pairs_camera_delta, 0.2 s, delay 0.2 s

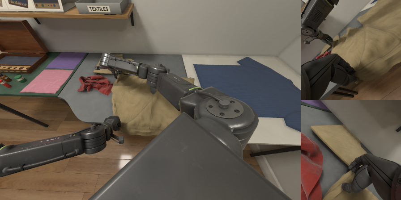R -245 -183 734, 0 58 82, -2 -82 58, 40, tips 12 13 104, 18 66 105, 4 66 105, -11 66 102, -23 68 92. L -168 142 529, 0 54 84, -2 84 -54, 0, tips 12 -31 105, 19 -44 106, 3 -43 107, -11 -38 102, -23 -40 92. Base. Head -41 54. Camera 535, 0 -58 -81

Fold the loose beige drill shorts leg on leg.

R: position x=+0 y=+2 z=+4 rotation rx=-0.1 ry=+0.3 rz=+0.4 grip=+1 thumb thumb_x=+0 thumb_y=+0 thumb_z=+0 index index_x=+0 index_y=-1 index_z=+0 middle middle_x=+0 middle_y=+0 middle_z=+0 ring ring_x=+0 ring_y=+0 ring_z=+0 little little_x=+0 little_y=+0 little_z=+0 | L: position x=+0 y=+0 z=+0 rotation rx=-0.1 ry=-0.1 rz=+0.0 thumb thumb_x=+5 thumb_y=-36 thumb_z=-20 index index_x=-4 index_y=+23 index_z=-12 middle middle_x=+1 middle_y=+14 middle_z=-8 ring ring_x=+0 ring_y=-1 ring_z=+1 little little_x=+0 little_y=-1 little_z=+0 | base forward=+0 left=+0 turn_left=+0.0 | head pan=+0.1 tilt=+0.0
